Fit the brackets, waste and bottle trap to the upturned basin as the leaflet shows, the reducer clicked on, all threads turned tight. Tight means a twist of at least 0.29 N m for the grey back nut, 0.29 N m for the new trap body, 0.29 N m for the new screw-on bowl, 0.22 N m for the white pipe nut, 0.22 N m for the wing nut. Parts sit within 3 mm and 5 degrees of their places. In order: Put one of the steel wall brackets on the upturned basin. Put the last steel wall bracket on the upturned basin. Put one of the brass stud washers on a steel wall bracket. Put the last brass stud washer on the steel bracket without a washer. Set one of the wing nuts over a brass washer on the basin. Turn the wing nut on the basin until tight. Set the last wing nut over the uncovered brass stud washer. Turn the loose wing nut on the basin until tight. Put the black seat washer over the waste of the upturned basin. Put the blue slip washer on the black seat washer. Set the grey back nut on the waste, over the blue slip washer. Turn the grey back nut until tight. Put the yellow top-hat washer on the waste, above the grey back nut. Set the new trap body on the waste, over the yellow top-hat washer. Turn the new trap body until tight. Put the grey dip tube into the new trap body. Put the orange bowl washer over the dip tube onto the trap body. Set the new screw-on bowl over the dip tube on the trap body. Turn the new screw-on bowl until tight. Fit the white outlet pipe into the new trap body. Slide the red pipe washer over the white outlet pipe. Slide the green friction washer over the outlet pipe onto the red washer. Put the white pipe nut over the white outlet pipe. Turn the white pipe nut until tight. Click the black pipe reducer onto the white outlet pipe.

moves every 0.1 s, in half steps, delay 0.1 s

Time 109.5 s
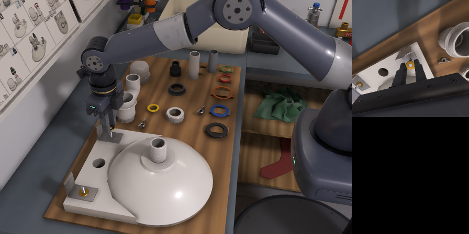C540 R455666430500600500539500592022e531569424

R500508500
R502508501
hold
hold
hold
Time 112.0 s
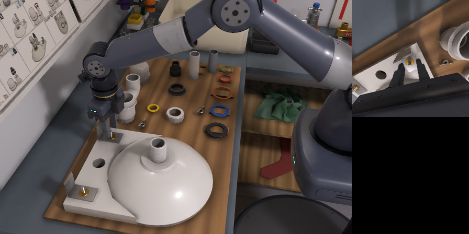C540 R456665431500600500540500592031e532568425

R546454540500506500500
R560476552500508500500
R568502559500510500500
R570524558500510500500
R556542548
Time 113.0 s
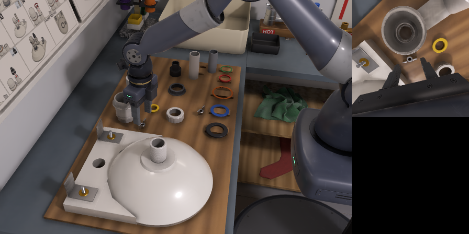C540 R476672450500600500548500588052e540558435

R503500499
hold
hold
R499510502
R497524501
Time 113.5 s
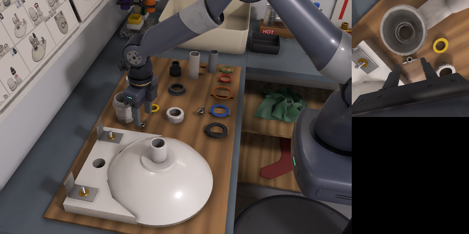C540 R476672450500600500548500588052e539558435

R497528501
R500526500
R502516501
R502506501499500502500
hold
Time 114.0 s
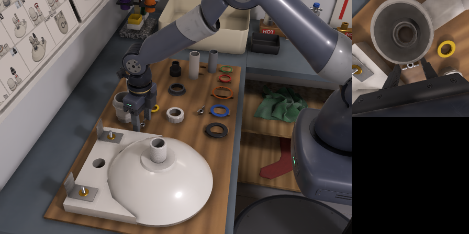C540 R476679450500600500548500588052e537563435

hold
hold
R501498498500500500485
hold
hold
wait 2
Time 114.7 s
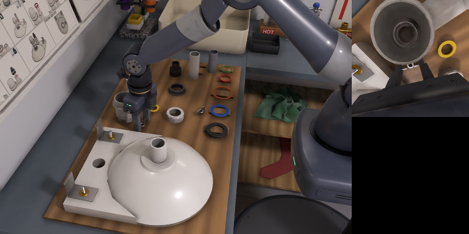C540 R476679450500600500548500588041e537563435

hold
R502498501500500500494
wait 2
R502478501
R502456501
R499432497500498500500
R492418493500492500500
R479416484500482500500
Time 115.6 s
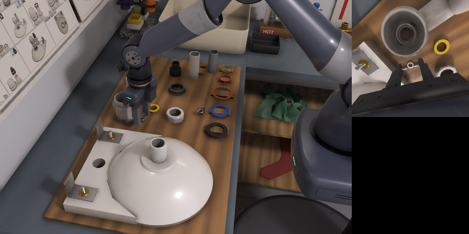C540 R475671450500600500548500588041e540558434

R466424474498472499500
R451442465500462500500
R440460457500454500500
R434484454500450500500
R440504457500450500500
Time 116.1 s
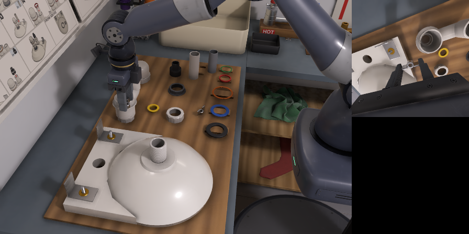C540 R462652440500600500515500599041e538559428

R453520466500464500500
R469528478499478502500
R486530488
R498526496
R502514501
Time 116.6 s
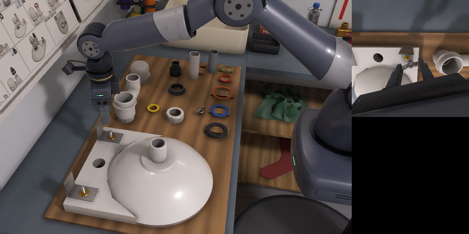C540 R453659433500600500491500600041e531568425

R502504504
hold
R502498501
R504498498
R509500489
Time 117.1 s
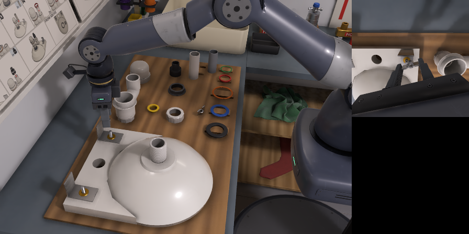C540 R453660433500600499491501600041e531569425

R513502482
R512510484
R508516491
R505516496
R503512499
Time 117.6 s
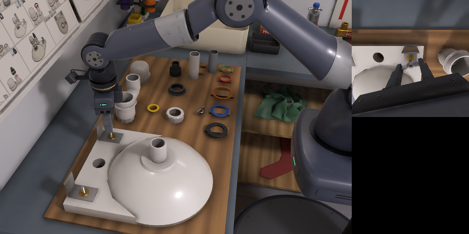C540 R455663430500600500491500600041e532568424

R502510501
R502508501
R502504501
hold
hold
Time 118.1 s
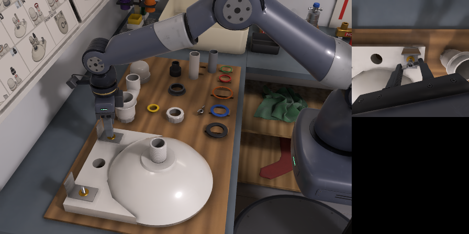C540 R455666430500600499491501600041e531569424

R502508501
R502518501
R502518501
R502510501
R503504499
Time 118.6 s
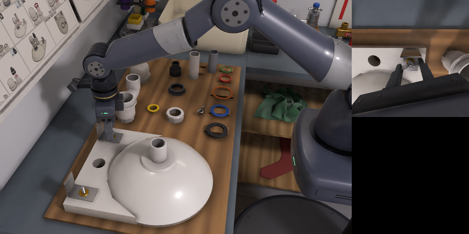C540 R455669430500600499491500600041e530570424

R503502499
hold
hold
R503500499500532500500
R503498499500566500500
R503498499500580500500
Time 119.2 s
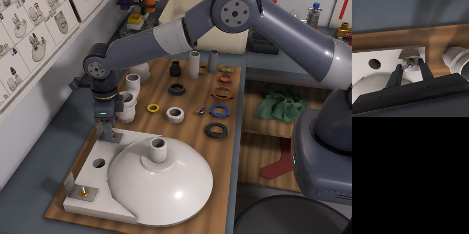C540 R455669430500600500507501600041e530571424

R503498499500574500510
R503498499500546500507
hold
hold
hold
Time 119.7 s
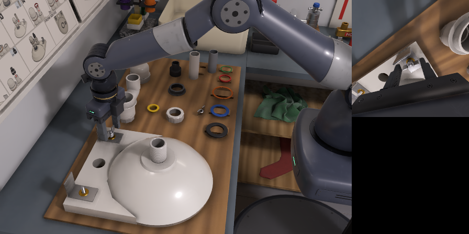C540 R455669430500600500548500587048e530570424

hold
R502484501
R502472501500500500479
R502478501
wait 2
R502498501
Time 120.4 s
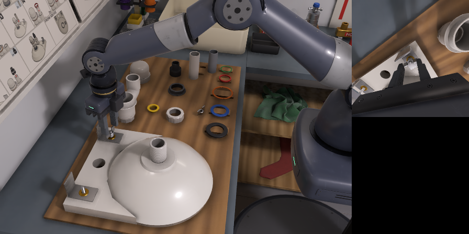C540 R455665430500600500548500587027e531569424

hold
R502498501500494500500
R502498501500464500500
R502498501500430500500
R502498501500414500500
R502498501500412500500
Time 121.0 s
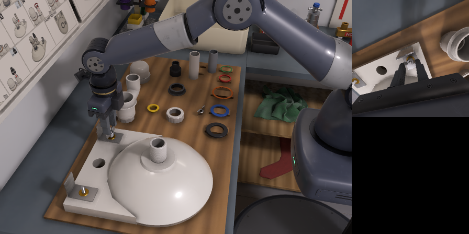C540 R455665430500600500515500599027e531569424

R502498501500414500500
R502498501500420500500
R502506501500450500500
R503512499500488500486
R503508499500540500500
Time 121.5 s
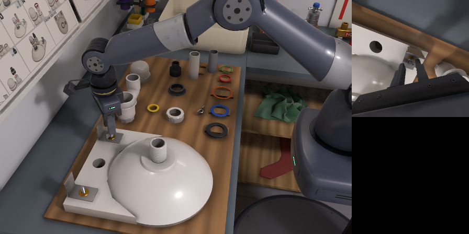C540 R455667430500600500454500589027e531570424

R502502501500582500500
R502500501499600502500
R502500501499604502497
R502500501500604500500
R503500499500604500500
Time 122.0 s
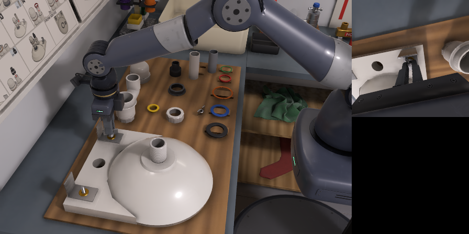C540 R455667430500600500530500595011e531570424

R503500499500604500500
R503498499500604500500
R503498499500604500500
R502498501499604502500
R500498500499602502500
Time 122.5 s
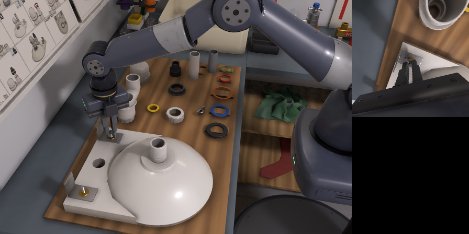C540 R455667430500600500593500537011e531570424

R500498500500604500500
R500498500500606500500
R500498500499604502500
R500498500501604503500
R502498501500602500500
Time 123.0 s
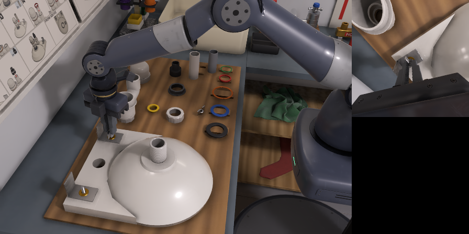C540 R455667430500600500577500437011e531570424

R502498501500604500500
R502498501500598500500
R502498501501560503500
hold
R502498501500502500500
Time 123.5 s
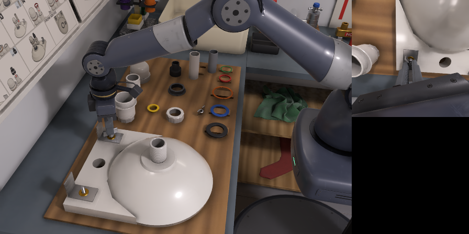C540 R455667430500600500513500401011e531569424

hold
hold
R502492501
R502484501500494500518
R502486501500454500500
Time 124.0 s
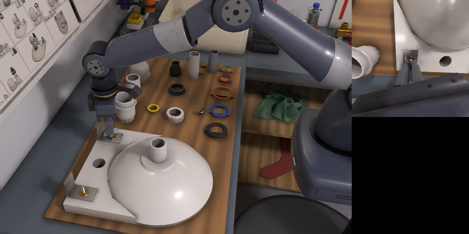C540 R455667430500600500513500401011e531570424

R503494499500412500500
R503498499500394500500
R502498501500390500500
R502498501500388500500
R502498501500388500500
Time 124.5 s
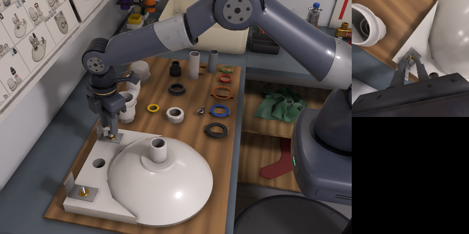C540 R455665430500600500577500436029e531569424

R502498501500390500500
R502500501500390500500
R502500501500388500500
R502498501500390500500
R503498499500388500500
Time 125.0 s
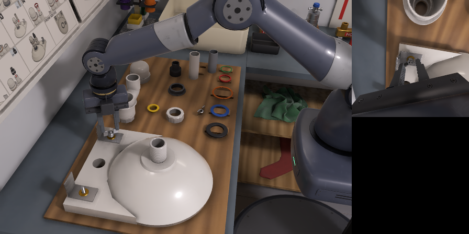C540 R455666430500600500590500544029e531569424

R503498499501388498500
R502498501501388498500
R502498501500388500500
R502498501500388500500
R502498501500388500500
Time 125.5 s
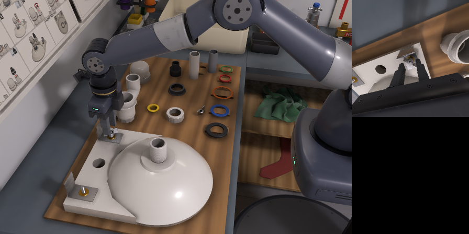C540 R455666430500600500506500600029e531569424

R502498501500388500500
R502498501500390500500
R502498501500388500500
R502498501501388498500
R502498501500390500500
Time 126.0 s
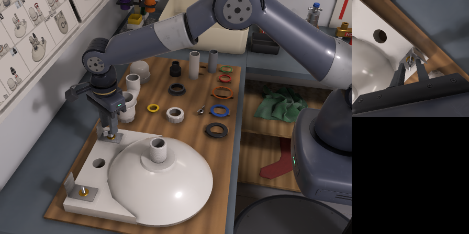C540 R455666430500600500423500563029e531569424

R503498499500388500500
R502498501500388500500
R502498501500388500500
R502500501500388500500
R502498501500390500500
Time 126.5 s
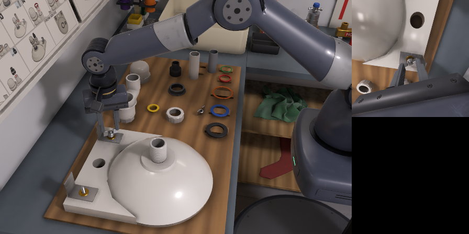C540 R455666430500600500410500456029e531569424

R503498499500388500500
R502500501500396500500
R502506501500436500500
R502512501500484500484
R502508501499542502500
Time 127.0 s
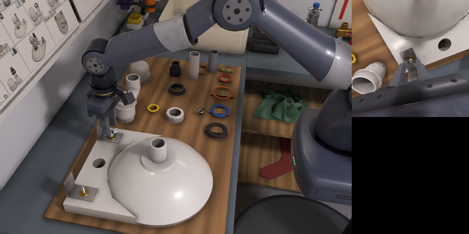C540 R455666430500600500469500405029e531569424

R502502501499588502500
R503500499500608500500
R503500499500612500497
R503500499500612500500
R502498501500612500500
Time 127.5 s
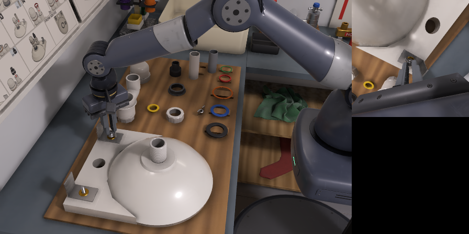C540 R455668430500600500413500450011e531570424

R502498501500610500500
R501498498499610502500
R501498498499612502500
R500498500500610500503
R502498501500612500500
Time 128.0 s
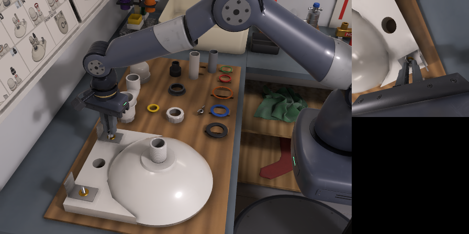C540 R455668430500600500419500559011e531570424

R502500501500614500500
R502500501499612502497
R502498501499610502500
R502498501500612500508
R502498501500612500500
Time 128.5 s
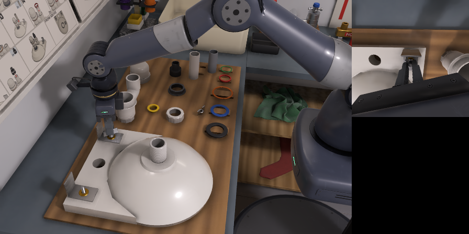C540 R455668430500600500511500599012e531570424

R503498499500610500500
R503498499499610502500
R503498499499612502500
R503498499500612500500
R503498499500612500500
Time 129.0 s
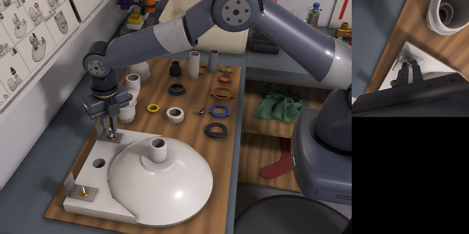C540 R455668430500600500591500540012e531570424

R503498499499612502500
R500498500499610502500
R502500501500610500500
R502500501500612500500
R502500501499612502500
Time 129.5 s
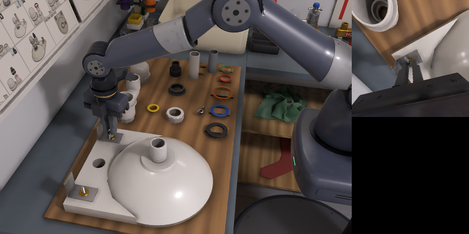C540 R455668430500600500587500450012e531570424

R502498501499614502500
R502498501500606500500
R502498501500566500500
R502498501500524500500
hold
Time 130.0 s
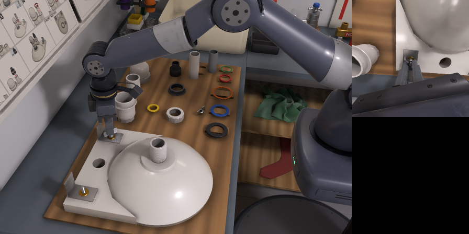C540 R455668430500600500514500401012e531570424

hold
R502490501
R502484501500492500519
R502486501500454500500
R503494499500412500500
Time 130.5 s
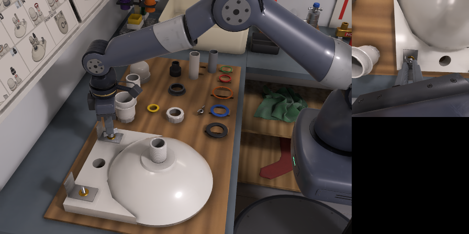C540 R455666430500600500515500401017e531569424

R500498500500392500500
R500498500500388500500
R502498501500388500500
R502498501500390500500
R502498501500388500500
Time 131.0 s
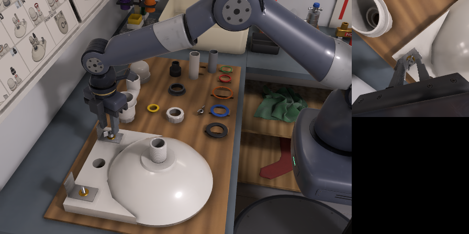C540 R455666430500600500589500454031e531569424

R502498501500390500500
R502498501500388500500
R503500499498390499500
R504500500498390499500
R503498502500390500500
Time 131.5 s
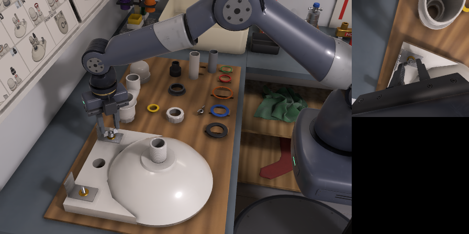C540 R455666430500600500578500562031e531569424

R502496501500388500500
R500498500500386500500
R502500501500390500500
R502498501500390500500
R502498501500390500500
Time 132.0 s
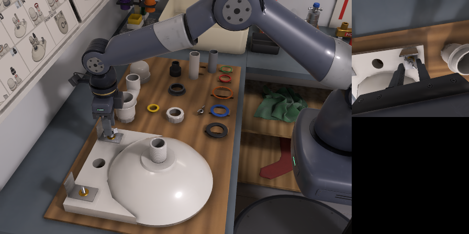C540 R455666430500600500495500600031e531569424

R502498501500388500500
R503498499500388500500
R503498499500388500500
R502498501500390500500
R502498501500388500500
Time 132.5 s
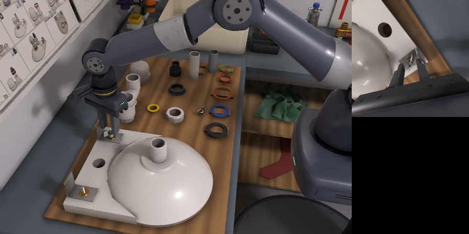C540 R455666430500600500407500536031e531569424

R502498501500390500500
R502498501500388500500
R502498501500390500500
R502498501500390500500
R502498501500388500500
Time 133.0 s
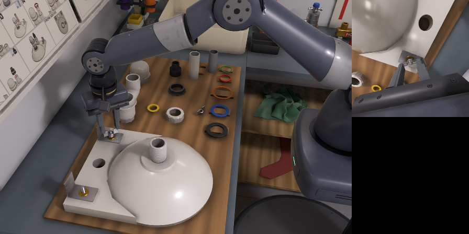C540 R455666430500600500422500438031e531569424

R502500501500398500500
R502506501499436502500
R502512501499484502481
R503510499500542500500
R503502499500588500500
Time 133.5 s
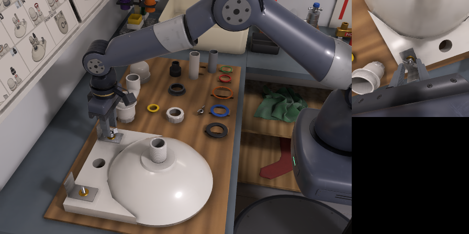C540 R455667430500600500469500405028e531570424

R503500499500608500500
R502498501500612500500
R502498501500612500500
R502498501499610502500
R500498500499610502500
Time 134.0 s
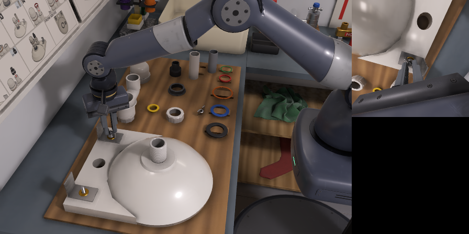C540 R455668430500600500402500479013e531570424

R500498500500612500500
R501498498500612500500
R501498498500610500500
R500498500500612500500
R502498501499612502500
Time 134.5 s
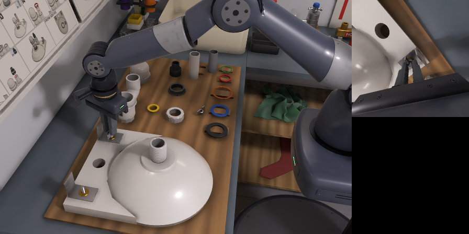C540 R455668430500600500433500574013e530570424

R502498501501612503500
R502498501500610500500
R502498501500612500500
R502498501500612500500
R503498499499612502500
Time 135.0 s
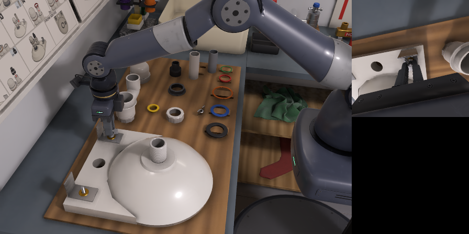C540 R455668430500600500521500598013e530570424

R503498499499612502500
R503500499500610500500
R503500499500612500500
R503500499499610502500
R500498500499612502500
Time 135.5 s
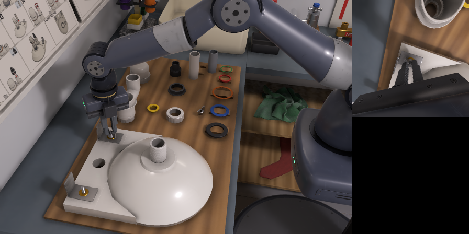C540 R455668430500600500595500531013e530570424

R500498500500612500500
R502498501500612500500
R502498501499612502500
R502498501499612502500
R502498501500610500500
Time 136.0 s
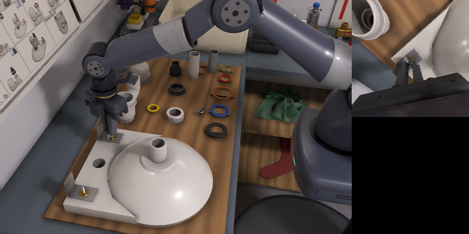C540 R455668430500600500574500433013e530570424

R502498501500604500500
R502498501502566501500
R502498501500524500500
R502498501500504500500
hold
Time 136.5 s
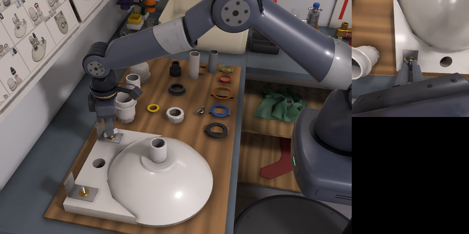C540 R455668430500600500513500401013e530570424

hold
R502490501
R502484501500492500520
R502486501500454500500
R503494499500412500500
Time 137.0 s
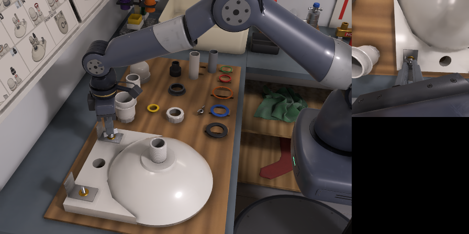C540 R455666430500600500519500402018e531569424

R501498498500392500500
R502498501500388500500
R502498501500388500500
R502498501500388500500
R502498501500390500500
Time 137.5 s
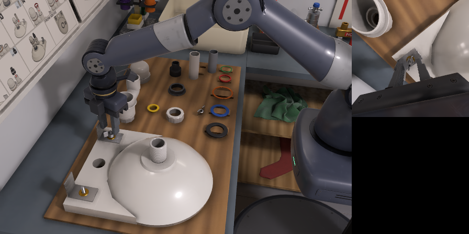C540 R455666430500600500593500464033e531569424

R502498501498388499500
R502498501498390499500
R502500501500390500500
R502498501500390500500
R503498499500390500500
